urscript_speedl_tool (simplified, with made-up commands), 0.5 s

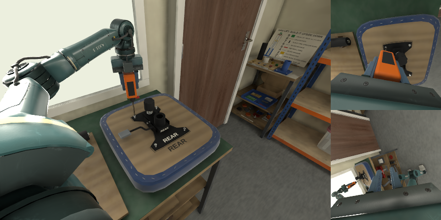R 561 266 -49, -21 77 60, 35 63 -69, 24. L -143 315 564, 0 100 -2, 96 1 29, 42. Base. Head 38 38. Camera 558, 0 61 79, 100 0 0

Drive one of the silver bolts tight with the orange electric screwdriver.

right: speedl(in_tool([0.000, 0.000, 0.000, 0.00, 0.00, 0.00]), a=5)
right: rq_move(200)
left: speedl(in_tool([0.002, -0.001, 0.020, 0.00, 0.00, 0.00]), a=5)
left: rq_move(180)
set_base([0.000, 0.000, 0.000])
set_head([0.00, 0.00])
